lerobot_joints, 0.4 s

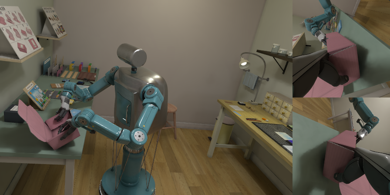R joints 49 26 -33 112 50 -72 -48, 565 -91 883, 57 -1 -82, 9 99 5, 25, tips 15 28 124, 21 71 126, 4 66 125. L joints 59 36 -40 97 78 -65 -72, 596 131 885, 56 -13 -82, 16 99 -5, 26, tips 15 -28 124, 21 -71 126, 4 -66 125. Torso joints 220. Base. Camera 912 1225 1570, -57 -74 -34, -81 56 16
{"right_j1.pos": 48.6, "right_j2.pos": 26.4, "right_j3.pos": -33.1, "right_j4.pos": 111.6, "right_j5.pos": 49.7, "right_j6.pos": -72.1, "right_j7.pos": -47.6, "right_grip.pos": 26, "right_thumb_x.pos": 14.9, "right_thumb_y.pos": 28.1, "right_thumb_z.pos": 124.3, "right_index_x.pos": 21.5, "right_index_y.pos": 70.7, "right_index_z.pos": 125.9, "right_middle_x.pos": 4.2, "right_middle_y.pos": 65.6, "right_middle_z.pos": 125.3, "left_j1.pos": 59.1, "left_j2.pos": 36.2, "left_j3.pos": -39.9, "left_j4.pos": 96.6, "left_j5.pos": 77.9, "left_j6.pos": -64.7, "left_j7.pos": -72.4, "left_grip.pos": 27, "left_thumb_x.pos": 15.1, "left_thumb_y.pos": -27.8, "left_thumb_z.pos": 124.1, "left_index_x.pos": 21.3, "left_index_y.pos": -70.7, "left_index_z.pos": 126.0, "left_middle_x.pos": 3.8, "left_middle_y.pos": -66.1, "left_middle_z.pos": 125.0, "t1.pos": 220.5, "forward.pos": 0.0, "left.pos": 0.0, "turn_left.pos": 0.0}

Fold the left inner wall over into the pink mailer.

{"right_j1.pos": 55.1, "right_j2.pos": 24.5, "right_j3.pos": -31.7, "right_j4.pos": 106.4, "right_j5.pos": 58.1, "right_j6.pos": -80.4, "right_j7.pos": -44.1, "right_grip.pos": 24, "right_thumb_x.pos": 15.3, "right_thumb_y.pos": 27.5, "right_thumb_z.pos": 123.9, "right_index_x.pos": 21.2, "right_index_y.pos": 66.1, "right_index_z.pos": 125.2, "right_middle_x.pos": 4.1, "right_middle_y.pos": 64.9, "right_middle_z.pos": 124.6, "left_j1.pos": 66.5, "left_j2.pos": 33.6, "left_j3.pos": -41.0, "left_j4.pos": 90.4, "left_j5.pos": 82.6, "left_j6.pos": -74.7, "left_j7.pos": -67.7, "left_grip.pos": 24, "left_thumb_x.pos": 15.5, "left_thumb_y.pos": -27.8, "left_thumb_z.pos": 123.6, "left_index_x.pos": 20.3, "left_index_y.pos": -65.1, "left_index_z.pos": 124.5, "left_middle_x.pos": 3.8, "left_middle_y.pos": -65.9, "left_middle_z.pos": 124.9, "t1.pos": 220.4, "forward.pos": 0.0, "left.pos": 0.1, "turn_left.pos": 0.0}
